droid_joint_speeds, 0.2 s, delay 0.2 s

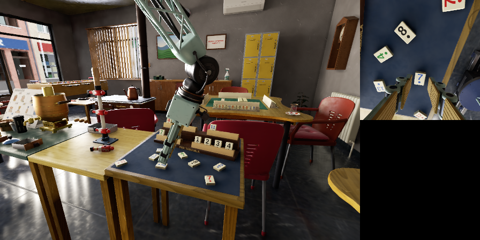R joints 39 62 75 19 59 -145, 760 -469 59, -3 37 -93, -100 -7 0, 42. Torso joints 150. Base. Camera 238 -716 370, 90 33 -29, 34 -94 -1

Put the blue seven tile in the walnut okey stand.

[-0.01, 0.07, 0.01, 0.02, -0.08, -0.03, 0.76, 0.000, 0.000, 0.000, 0.00]
